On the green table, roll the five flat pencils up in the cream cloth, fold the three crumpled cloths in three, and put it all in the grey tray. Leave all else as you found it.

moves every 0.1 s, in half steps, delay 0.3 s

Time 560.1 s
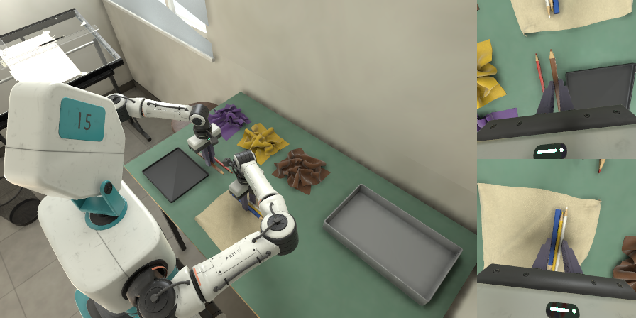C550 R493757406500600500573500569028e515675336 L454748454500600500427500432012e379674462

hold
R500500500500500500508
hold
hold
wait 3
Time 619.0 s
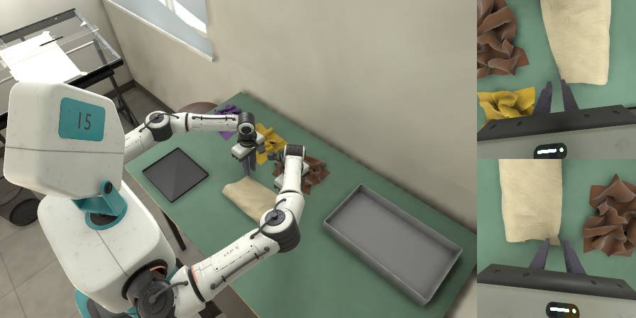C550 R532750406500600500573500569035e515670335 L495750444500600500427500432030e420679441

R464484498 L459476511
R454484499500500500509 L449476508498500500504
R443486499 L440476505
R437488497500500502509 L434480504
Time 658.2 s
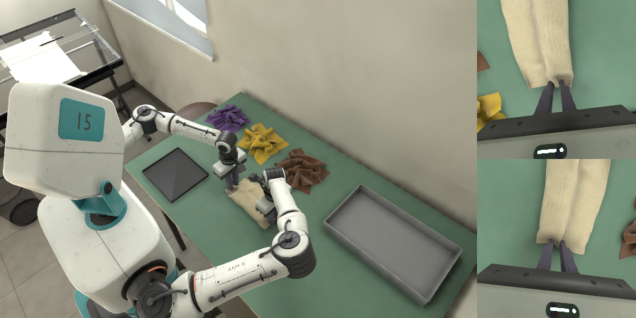C550 R516758389500600500573500569018e521665318 L478758430500600501427500432018e407680451

hold
hold
R498506500500500500496 L500504500500500500497
L500504500500500500497
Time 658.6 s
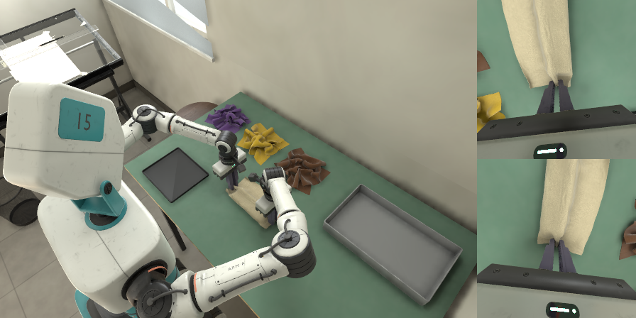C550 R516757389500600500573500569012e521665319 L478757430500600501427501432011e407680451

R498506498500500502497 L500506498500500500497
hold
L500506500
R500504498498500500500
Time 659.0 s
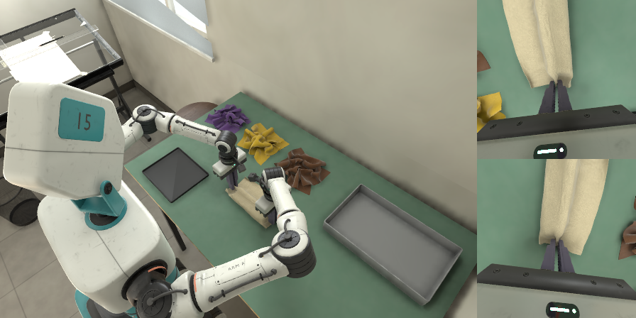C550 R516757389501600500573499569008e521665319 L478757430500600501427501432007e407680451

R500504498498500500497 L500506500498500500497
hold
hold
R498504498500500500504 L500508500502500500504
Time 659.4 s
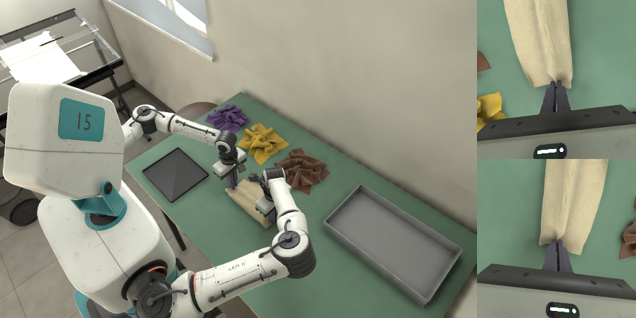C550 R515757389500600501573500569004e521665319 L478757430500600501427501432004e407680451

Le504494500
hold
hold
hold
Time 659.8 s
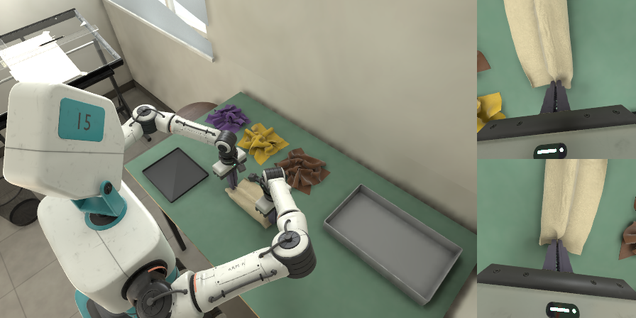C550 R515757389500600501573499569004e521665318 L478757429500600501427501432003e407680451

hold
R500502498498500500492 L500504500498500500492
R500500498 L498502500
R498496498 L498498500500500500500
R498490498 L498492500
R498484500 L498488498
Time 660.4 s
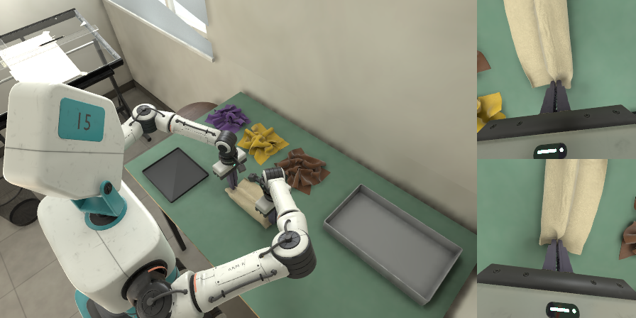C550 R515757389500600500573500569004e521665318 L478757429500600500427500432003e407679451

R498482500 L498484498
R498482500 L500480498
R498480498 L500480498
R498480498 L498480496
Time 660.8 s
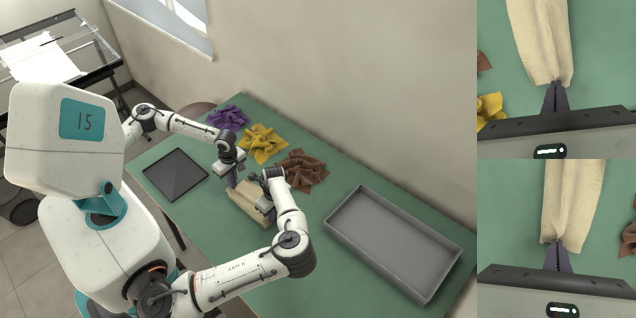C550 R515756389500600500573500569003e521664318 L478756429500600500427501432003e406678452

R498480498 L498480498
R498480498 L498480498
R500482500 L498482498
R500484500 L500486498
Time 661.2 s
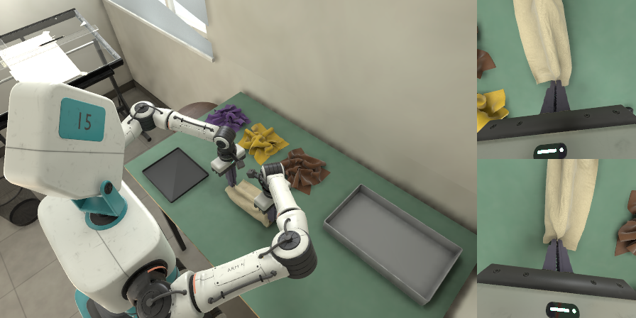C550 R515751389500600500573500569003e521662317 L477751429500600500427501432003e406676452

R498488500 L500488498
R498492500 L500490498
R500494500
L500498500
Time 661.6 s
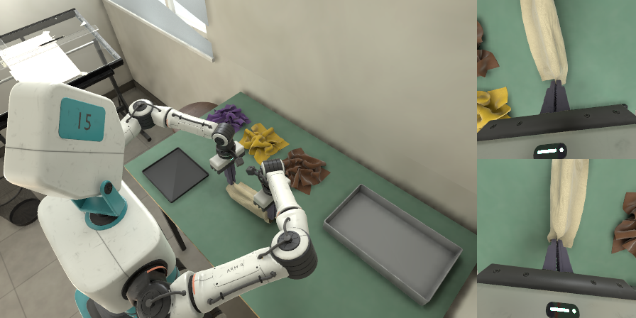C550 R514747389500600500573500569003e520660316 L477747428500600500427501432003e406674452

hold
hold
hold
hold
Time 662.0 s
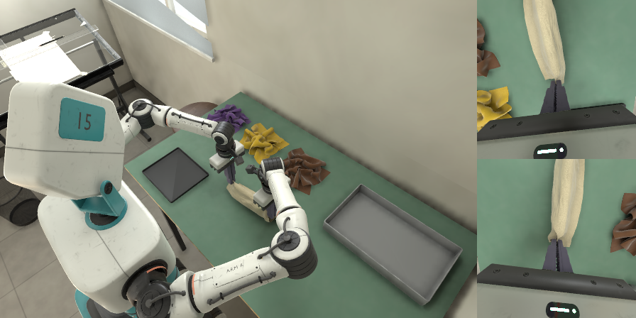C550 R514746389500600500573500569003e520660316 L477746428500600500427500432003e405673452

hold
hold
R498498498 L498498498
R496496497 L496496498
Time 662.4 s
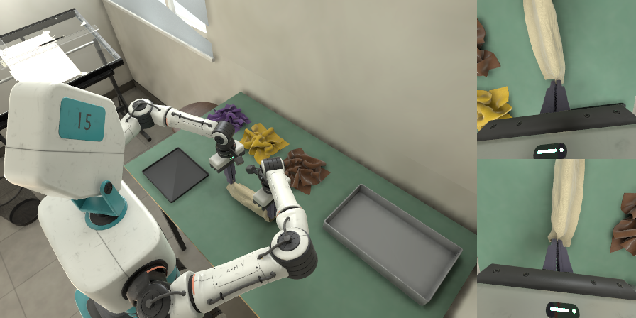C550 R514746389500600500573500569003e520660316 L477746428500600500427500432003e406673452

R495494495 L496494497
R493492493 L493494493
R493490493 L491490491
R491488491 L489488491
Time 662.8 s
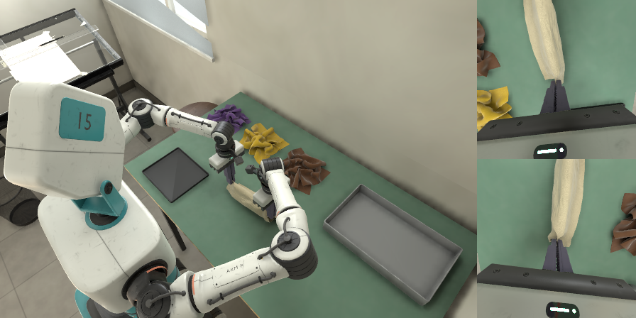C550 R514745388500600500573500569003e520659316 L477745428500600500427500432003e405673452

R489488489 L489488491
R489488489 L489488489
R488486487 L488488487
R488486487 L486488488
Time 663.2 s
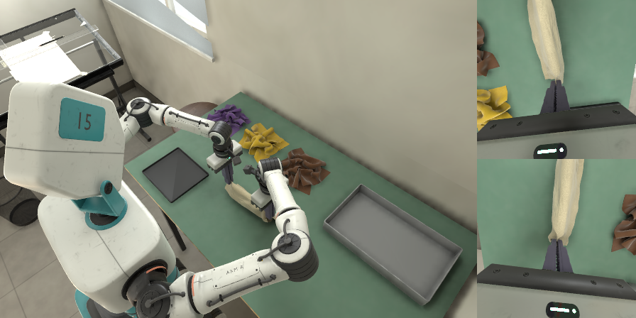C550 R512743386500600500572500569003e521658314 L475743426501600500427501432003e404672453

R487488490 L489486489e496486500
R489490491 L489488491
R491490491 L491490491
R493492493 L493492493
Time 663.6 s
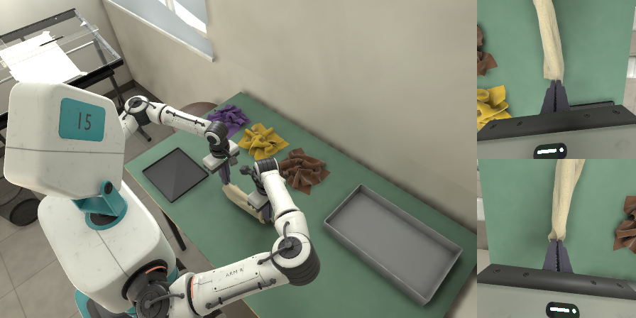C550 R509740384500600500573500569003e521656311 L472741424501600500427501432003e403671453

R495494495 L495494495
R496496497 L496496497
hold
hold
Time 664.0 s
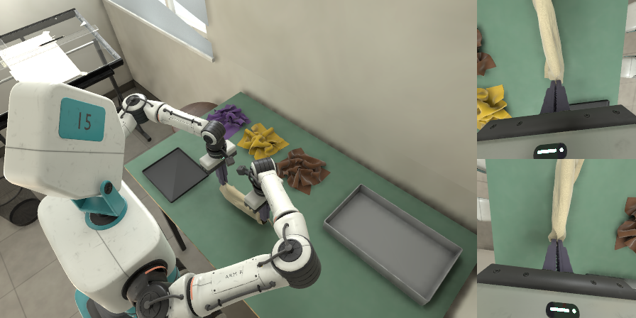C550 R507738382500600500573500569003e520655310 L470738422500600500427501432003e402669453

hold
hold
hold
L500500498
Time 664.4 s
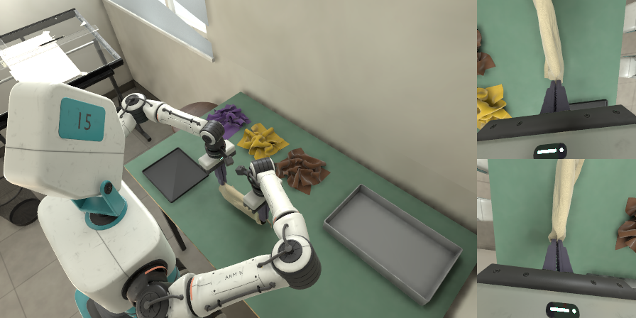C550 R507738382500600500573500569003e520655309 L469738421500600500427500432003e401669454

R495498495498500502500 L495498495498500502500
R486496488 L486498488
R477496479497502504500 L477496479497500504500
R468494472493500509500e499492490 L468494472493500509500
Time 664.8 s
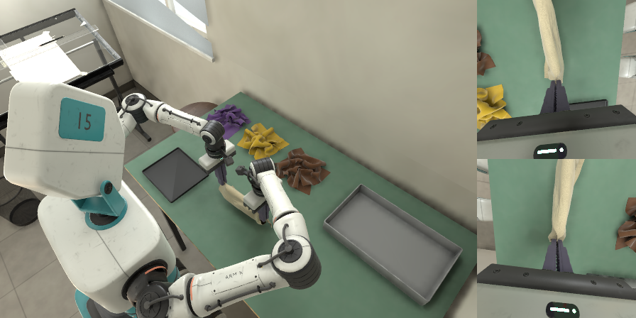C550 R507738382500600500573500569003e520655309 L469738421500600500427500432003e401669454

R464494466491500511500 L462494466489500511500
R459494461489500511500 L459494463489500511500
R457494459487500512500 L457494459489500511500
R459494461487500512500 L457494461488500514500e494498503
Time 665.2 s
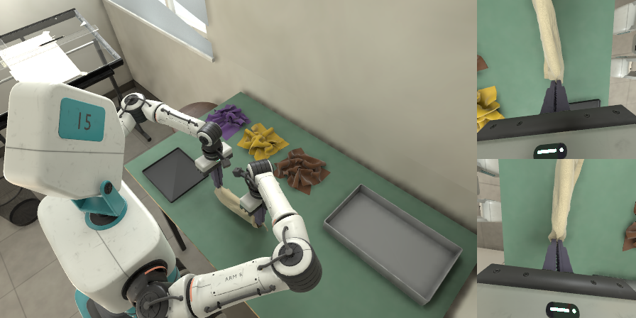C550 R502737377496600497573505569003e520654308 L465737417497600497427496432003e401669454

R462496466488500514500 L462496466488500514500
R468496470490500513500 L468498470488500514500
R473500473488500514500 L473500473488500514500
R477502479486500514500 L477502477488500514500
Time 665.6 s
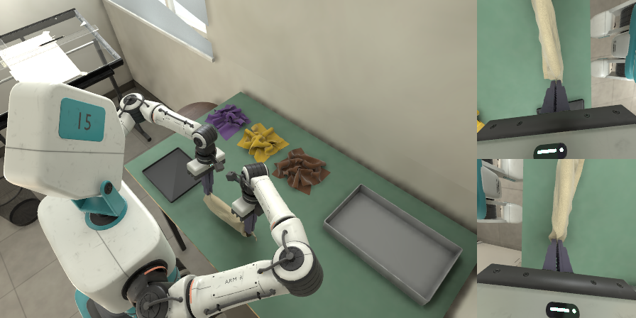C550 R493736368488599488572517568003e521654305 L455736408488599489428484433003e399669455

R480502482486500514500 L480502480486500516500
R482502482486500514500 L482502484486500516500
R484504486488500514500 L486504488488500514500
R491506491489500511500 L491506491489500511500
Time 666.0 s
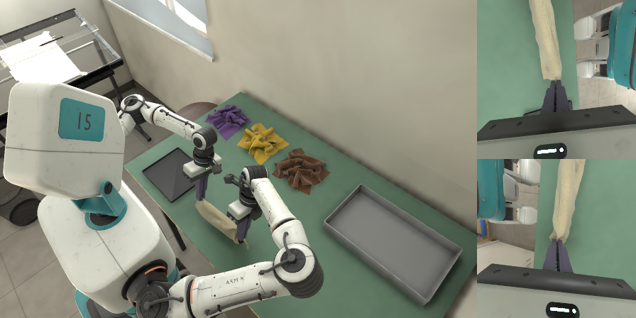C550 R487735363479596481570528566003e521656306 L450735403480596481430472434003e400671455

R498508498493500509500e499506512 L498508496491500509500
R502512502495500507500 L500512502495500507500
R504516503495500505500 L505518505497500504500
R507520505495500505500 L507522507497500504500
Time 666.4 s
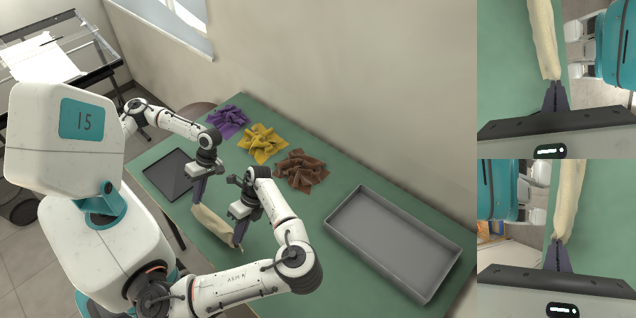C550 R483736360469590470566543562003e522659308 L446736399469590471434457438003e401675454

R509522509 L509522507496500502500
R509522509498500502500 L509520509496500502500
R509520509498500502500 L509518509
R509518509497500504500 L509518509498500502500
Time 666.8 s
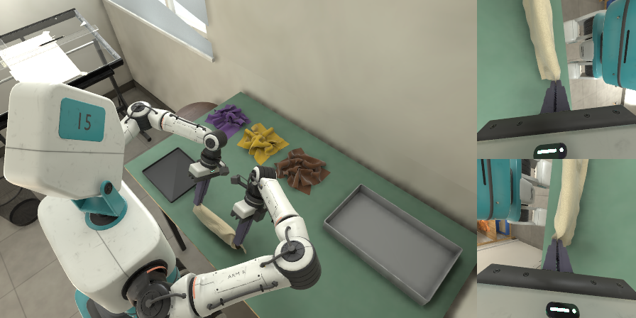C550 R484740360465587467564549560003e522661312 L447740400464588467436452440003e403678454

R509516509 L511516509498500502500
R511516509498500502500 L511516511498500502500
R513516510498500502500 L511516511498500502500e507502495
R512516513 L511516511498500502500
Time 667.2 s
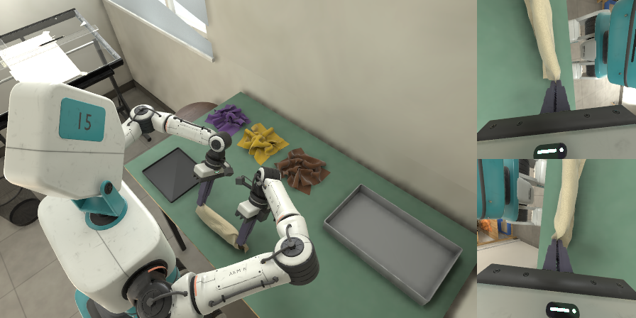C550 R486744362463586465562551559003e522664315 L449744402463586466437449441003e404681453

R512514513498500502500 L514514512498500502500
R514512512 L512514513498500502500
R513514510498500502500 L512514513498500502500
R511512511 L513512510498500502500
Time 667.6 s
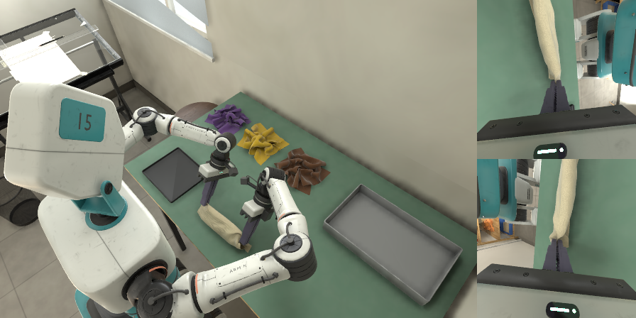C550 R489748365461585463561553558003e521667318 L451748404461585464438447442003e406683451

R512512513498500500500 L513512510498500502500
R514512514498500502500 L514512512498500502500
R514512512498500502500 L514512514
R514510512498500500500 L514510512
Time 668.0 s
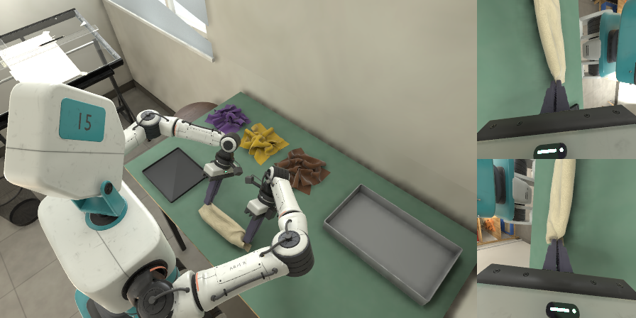C550 R492751367460583462560555557003e521670321 L454751407460584463439445443003e409685450

R514510512498500500500 L512510513498500500500
R514508512 L512508513
R514506512 L514506512
R511506511 L513506510
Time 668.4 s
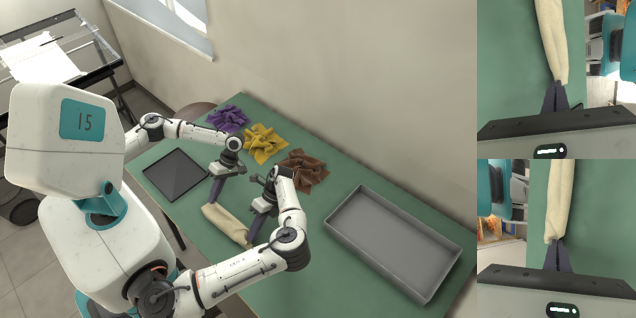C550 R494753370459582461560557557003e520673325 L457753410459583462440444443003e412686448

R509506509 L511504509
R509504509 L509502509
L505502505
hold
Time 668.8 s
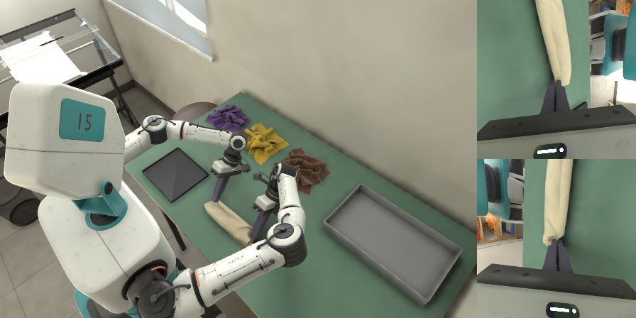C550 R497755373458582461560557556003e518675329 L460755412459582461440443444003e414688446

hold
hold
R500500500500500500513 L500500500500500502513
hold
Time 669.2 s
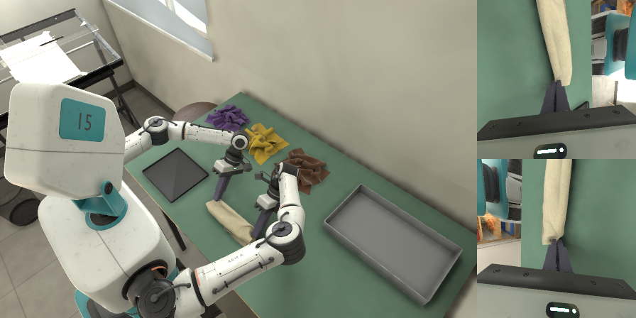C550 R499755374459582461560557556003e518676330 L461755414459582461440443444003e415688445

hold
hold
hold
hold
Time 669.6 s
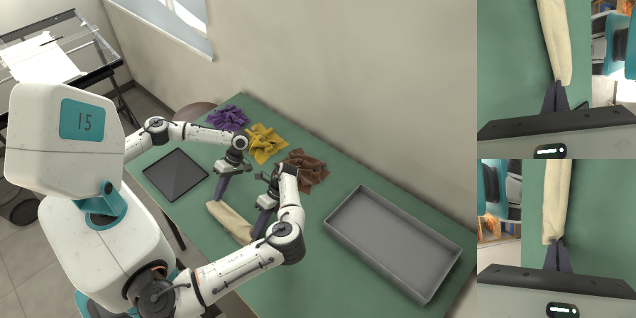C550 R499755374459582461560557556003e518676330 L461755414458582461440443444003e416688444

hold
hold
hold
R502498500 L500498502
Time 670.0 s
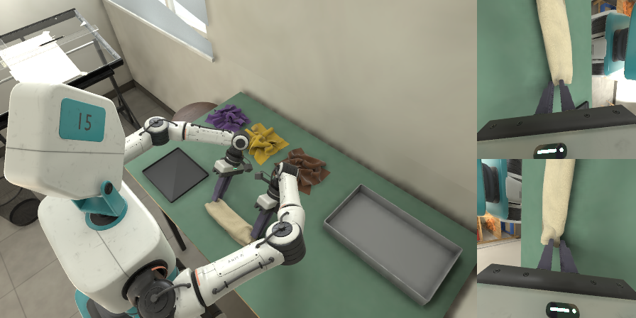C550 R499755374459582461560557556016e518676330 L461755414458582461440443444016e416688444

R506494499 L499494506
R508490499 L499490510
R510488499500500500503 L499488510500500500503
R512486501 L501486510
R512482503500500500505e498488500 L503482512500500498506
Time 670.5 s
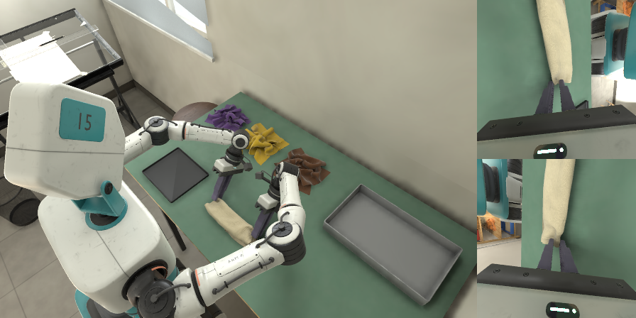C550 R499754374459582461560557556016e518675330 L461754414458582461440443444016e415688445

R513478505504500498500e500478498 L505476511503500496500
R513472507507500493505 L509472511507500493504
R515464508511500489500 L513466510511500489500
R515462510514500484504 L514462512514500484504e484460516
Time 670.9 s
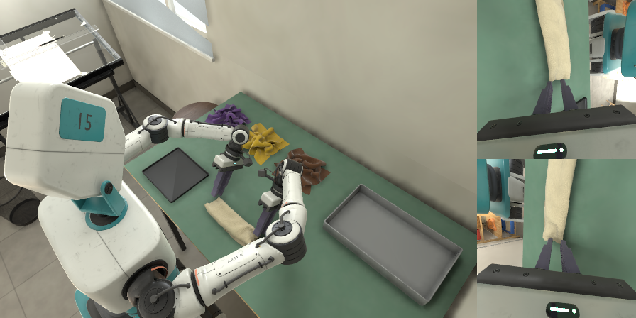C550 R502751374458582461560557556021e518674329 L461751417458582461440443444022e415686445

R518462512516500482500 L516462514516500482500
R518466514516500482500 L516464514516500484503
R520472514514500484500 L520470514514500484500
R522474512514500486505 L524474511514500484500
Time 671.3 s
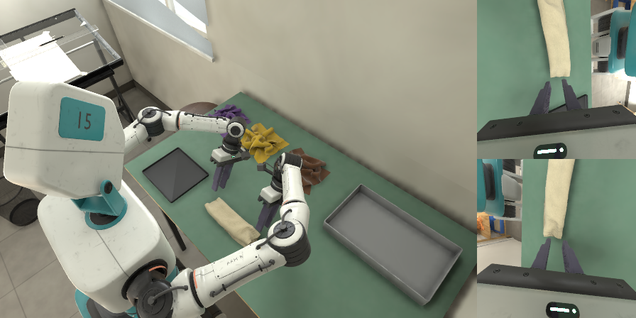C550 R505743376467589469565545561030e519666325 L464743420467590470435456439030e412679447

R524476513514500486500 L527476509514500486500
R526476513514500484500 L533478506514500484504
R528478515514500484500 L539478503514500484500
R528478515514500484503 L538478501514500484500
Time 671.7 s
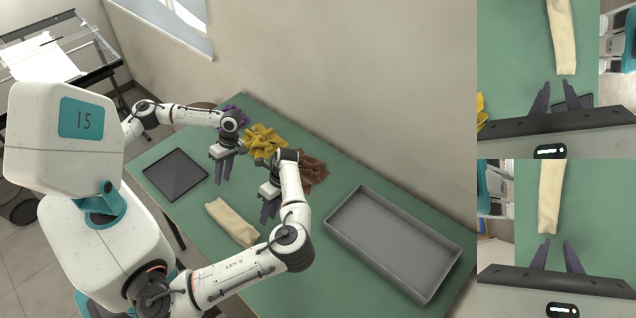C550 R510736379479596480570529566035e520659319 L469736422479596481430471435033e409673449

R525482511512500486500 L538480499512500484500
R524482511512500486500 L536484498512500486503e507478489
R521486510511500489500 L532486498511500489500
R519488508509500491500 L528488499509500491500
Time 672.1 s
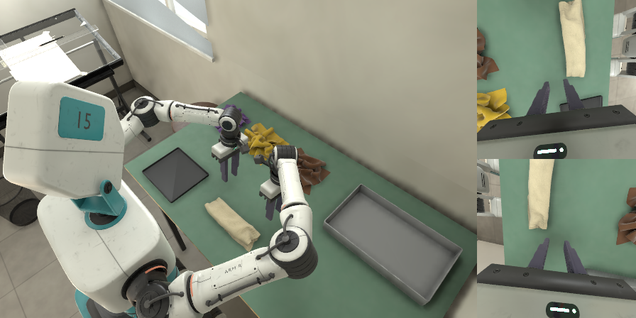C550 R515732382489599489572515568038e520655315 L476732423489599490428485433037e411668448

R515492506507500493500 L520492500507500493500
R509496505505500495500 L512496499503500496500
R504498502 L506498499502500498500
hold
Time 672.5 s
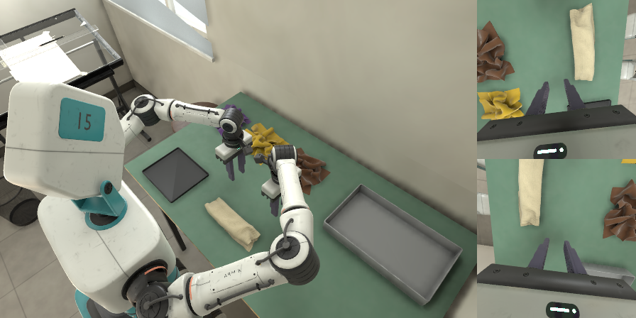C550 R520729384499600498573502569038e520653311 L484729423498600499427498432040e413664445

hold
B501500500
B509500500
B524500500
B539500500
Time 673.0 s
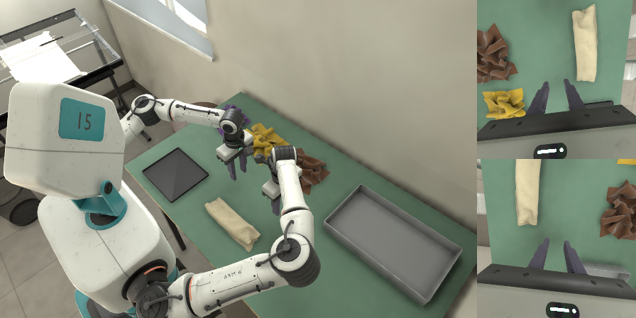C550 R521728384500600500573500569038e520653310 L485728423500600501427500432040e414664445

B549500500
B551500500
B546500500
B534500500
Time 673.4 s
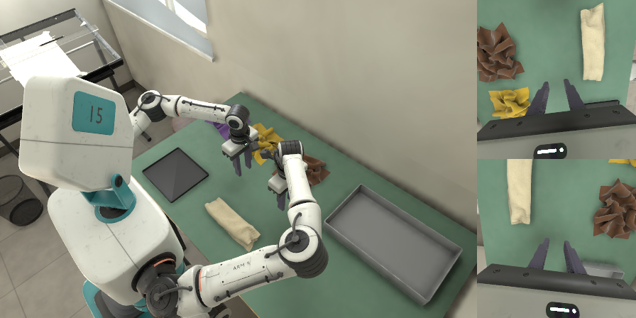C550 R528728391500600500573500569038e527653316 L492728429500600501427501432040e420664451

B519500500
hold
hold
R498498500
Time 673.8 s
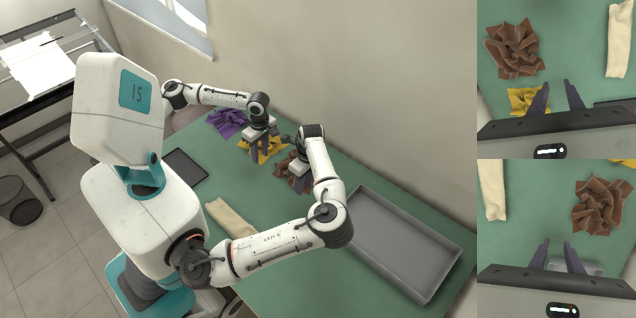C550 R543729405500600500573500569038e541653330 L507729443500600500427500432040e435664465

hold
hold
hold
hold
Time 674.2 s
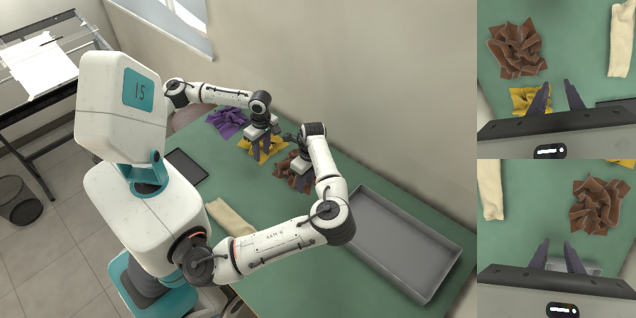C550 R544728405500600500573500569038e542653331 L508728443500600500427500432040e436664466

R500504502 L502504500
R500510504500498500500 L504510500
R503516506502496502500 L508518497498500498500
R503522510502496502500 L510522497
R503530512502494502500 L514528498498498498500
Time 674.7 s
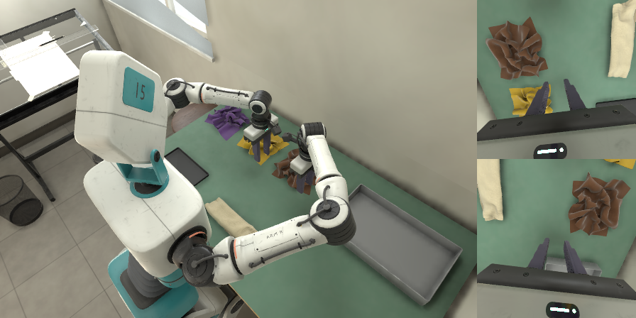C550 R544729406500600500573500569038e542653331 L508729443500600500427500432040e436664466

R504534514502492502500 L516534498498498496497
R506538515502492504500 L518538498498498496500
R506538517504492503500 L518538496498498496500
R506540517504492502500 L518540496498498498500
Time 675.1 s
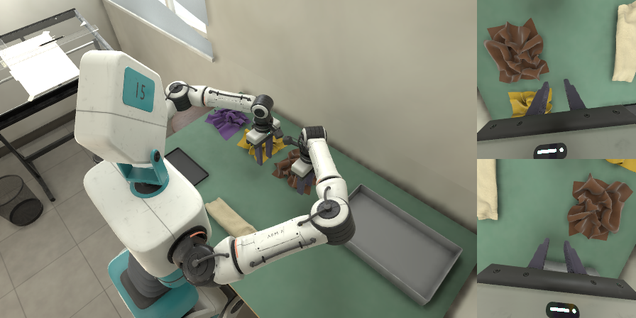C550 R545734408499600501569500572038e543656332 L511734443501600499428500431040e438667465

R506540517504492502497 L518538496496498497500
R506538515504492502500 L518536496
R504534516504494502500 L518534498498498496500
R504530514502494502500 L514530496e505514495
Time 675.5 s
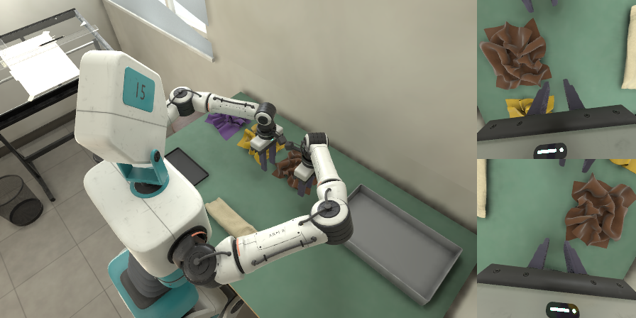C550 R546743412496600504565500576038e544661335 L515743442503600496429500430037e440672464

R503524510502494502500 L510526499498498498500e505510495
R503518506 L508518499e505506495
R503510506 L506510499
R500504504 L504502500500500498500
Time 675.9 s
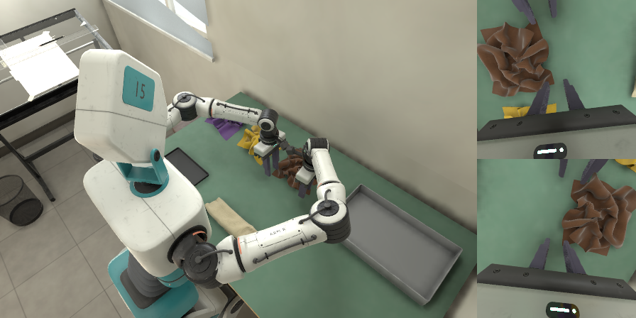C550 R547750415494600506561499579035e544666338 L518750441505600494429500429037e441677463

hold
hold
L500500498
hold
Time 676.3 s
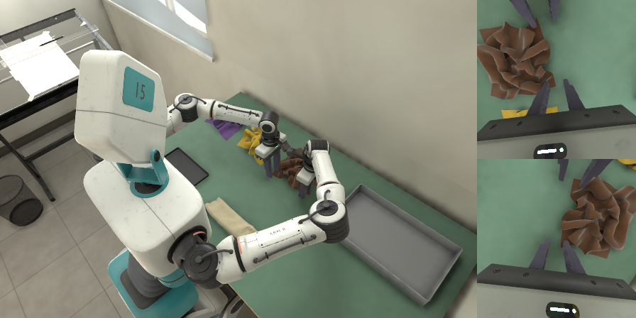C550 R547752416494600506560499580035e544668339 L519752441506600494430500429037e442678462

R500500500500498500500
hold
hold
hold
R500504500500498500500 L500504500500498500500
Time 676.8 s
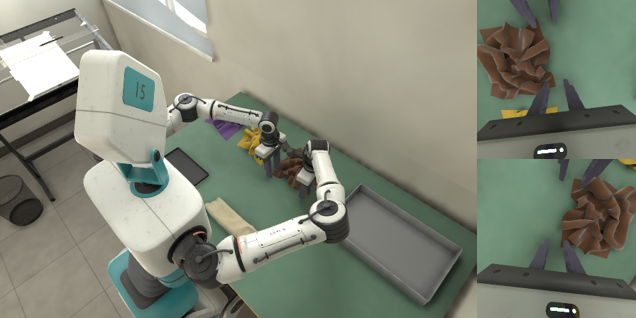C550 R547752416494600506560499580035e544668339 L519752441506600494430500429037e442678463

R500508502500496500500 L500510500500496500500
R502514504502492500500 L500514502500494500500
R502516504502490500500 L502516504498492500500
R502514504500492500500 L503516506498492500500
R503510508500494500500 L503512506
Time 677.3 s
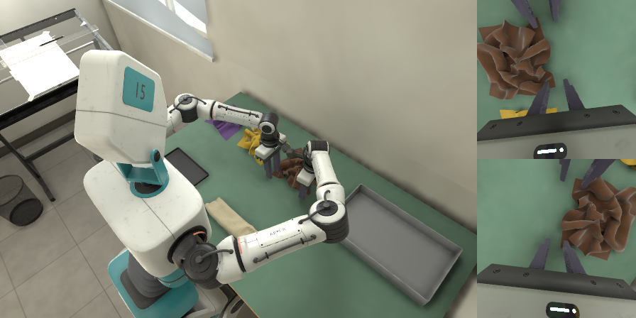C550 R547754416494600506558498582035e544668339 L519754441506600494431500427037e442679463

R503506510 L505506507502498500500
R505502509 L507502507
R507500511 L507500507
R510500515 L507500509
